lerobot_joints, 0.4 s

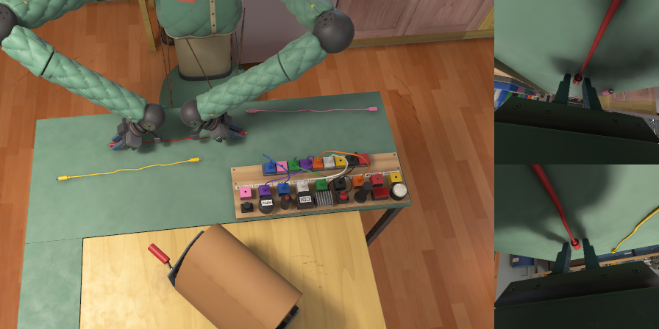R joints 120 39 -137 122 84 -99 -16, 645 -332 16, 0 -70 -71, 100 0 0, 23. L joints 112 17 -124 112 98 -103 -4, 645 95 16, 0 71 -71, -100 0 1, 23. Torso joints 539. Base. Camera 1468 -5 1451, -43 7 -90, 11 99 2
{"right_j1.pos": 120.1, "right_j2.pos": 39.4, "right_j3.pos": -136.6, "right_j4.pos": 121.7, "right_j5.pos": 83.6, "right_j6.pos": -99.2, "right_j7.pos": -16.2, "right_grip.pos": 21, "left_j1.pos": 112.2, "left_j2.pos": 17.2, "left_j3.pos": -123.9, "left_j4.pos": 112.4, "left_j5.pos": 98.1, "left_j6.pos": -102.9, "left_j7.pos": -3.9, "left_grip.pos": 21, "t1.pos": 538.6, "forward.pos": 0.0, "left.pos": 0.0, "turn_left.pos": 0.0}

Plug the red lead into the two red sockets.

{"right_j1.pos": 120.1, "right_j2.pos": 39.4, "right_j3.pos": -136.7, "right_j4.pos": 121.8, "right_j5.pos": 83.2, "right_j6.pos": -99.1, "right_j7.pos": -16.6, "right_grip.pos": 0, "left_j1.pos": 112.2, "left_j2.pos": 17.2, "left_j3.pos": -123.9, "left_j4.pos": 112.4, "left_j5.pos": 98.0, "left_j6.pos": -102.9, "left_j7.pos": -3.9, "left_grip.pos": 0, "t1.pos": 538.6, "forward.pos": 0.0, "left.pos": 0.0, "turn_left.pos": 0.0}
